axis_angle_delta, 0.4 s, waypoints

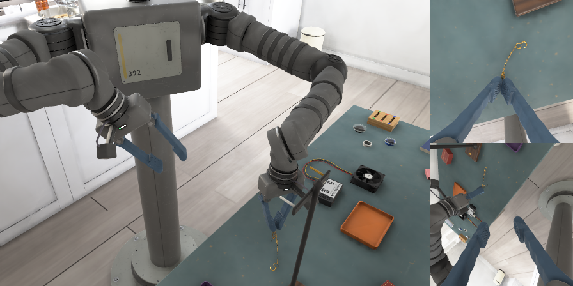R 472 -60 288, 2 56 -83, -31 -78 -54, 46. L 555 178 69, 1 0 -100, -2 -100 0, 0. Camera 1043 -197 746, -75 32 -58, 38 92 1

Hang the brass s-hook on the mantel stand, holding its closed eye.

right position: 3.5 5.5 -5.1; rotation: 0.52 0.55 -0.65 34.4
left position: -1.9 -0.8 7.2; rotation: 0.06 1.00 0.00 0.4
